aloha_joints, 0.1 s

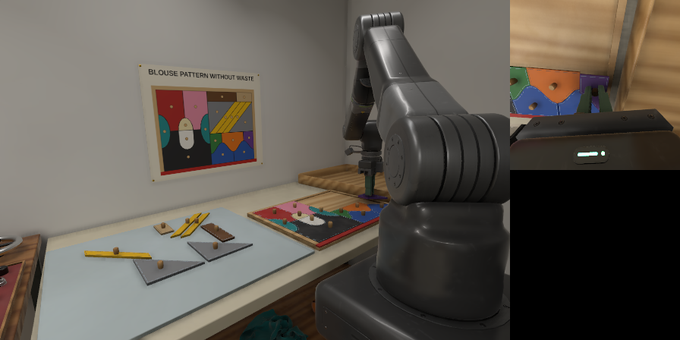R joints 43 61 62 0 57 -55, 474 -476 854, 0 1 -100, 21 -98 -1, 12. Torso joints 487. Base. Camera -90 387 1128, 83 -53 -18, -55 -84 -4
[0.753, 1.068, 1.082, 0.004, 0.995, -0.969, 0.11, 0.487, 0.000, 0.000, 0.000]

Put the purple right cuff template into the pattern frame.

[0.752, 1.067, 1.084, 0.003, 0.994, -0.966, 0.00, 0.487, 0.000, 0.000, 0.000]
